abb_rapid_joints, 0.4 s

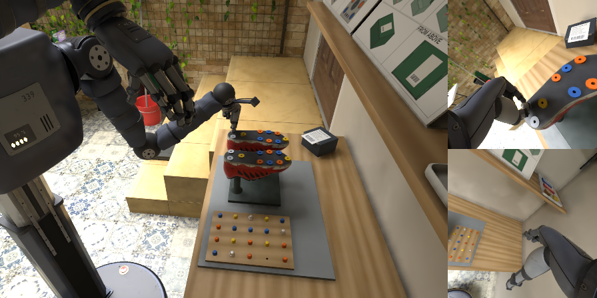R joints 120 10 -77 100 -95 102 -91, 439 54 613, 0 0 -100, 100 0 0, 96, tips 15 -12 123, 21 106 124, 4 106 125, -13 107 122, -28 104 102. L joints 11 11 43 108 -31 -100 46, 333 594 221, 0 0 -100, 21 -98 0, 3, tips 15 -34 124, 16 -60 126, 7 -44 64, -10 -42 57, -22 -41 52. Torso joints 874. Base. Camera 718 -269 843, -35 71 -61, 89 45 0
T_ROB_R: MoveAbsJ [119.9,10.1,-77.5,100.5,-94.9,102.3,-90.9], vmax, fine, tool0;
T_ROB_R: g_MoveTo 96.0;
T_ROB_R: Set_thumb [14.9,-12.0,123.1];
T_ROB_R: Set_index [21.1,105.6,124.2];
T_ROB_R: Set_middle [3.9,106.3,125.3];
T_ROB_R: Set_ring [-12.6,106.7,121.6];
T_ROB_R: Set_little [-28.2,104.4,102.2];
T_ROB_L: MoveAbsJ [10.8,11.0,43.1,108.1,-30.8,-99.9,46.2], vmax, fine, tool0;
T_ROB_L: g_MoveTo 3.1;
T_ROB_L: Set_thumb [14.8,-33.9,124.1];
T_ROB_L: Set_index [15.5,-59.7,125.7];
T_ROB_L: Set_middle [6.7,-44.3,64.2];
T_ROB_L: Set_ring [-9.7,-42.1,56.9];
T_ROB_L: Set_little [-21.9,-40.8,52.0];
Set_torso [874.2];
Set_base [0.0,0.0,0.0];

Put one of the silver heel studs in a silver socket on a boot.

T_ROB_R: MoveAbsJ [119.8,10.0,-77.6,100.2,-95.0,102.2,-91.1], vmax, fine, tool0;
T_ROB_L: MoveAbsJ [-3.2,16.6,49.0,113.5,5.9,-87.4,13.9], vmax, fine, tool0;
T_ROB_L: g_MoveTo 0.0;
T_ROB_L: Set_thumb [16.9,-44.2,121.2];
T_ROB_L: Set_index [17.4,-47.0,121.0];
T_ROB_L: Set_middle [6.7,-45.3,63.3];
T_ROB_L: Set_ring [-10.2,-43.0,55.9];
T_ROB_L: Set_little [-21.8,-41.8,51.1];
Set_base [0.2,0.0,0.0];
